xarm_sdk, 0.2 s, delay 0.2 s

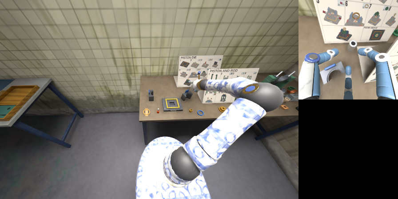R 635 -313 151, 71 -23 -67, -49 -84 -23, 57, tips 0 -36 146, 32 18 146, -31 19 146. Base. Camera 16 144 751, 63 -5 -77, -8 -100 0
arm.set_servo_cartesian([635.4, -312.7, 151.0, -161.0, -45.1, -43.6])
arm.set_gripper_position(340)
arm.move_thumb(0.0, -36.1, 146.2)
arm.move_index(32.0, 18.2, 146.3)
arm.move_middle(-31.2, 18.6, 145.9)
base.move(0.0, 0.0, 0.0)

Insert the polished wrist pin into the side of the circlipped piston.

arm.set_servo_cartesian([649.1, -322.4, 141.3, -172.3, -43.1, -33.6])
arm.set_gripper_position(338)
arm.move_thumb(0.0, -36.2, 146.2)
arm.move_index(32.2, 18.2, 146.3)
arm.move_middle(-31.0, 18.6, 145.9)
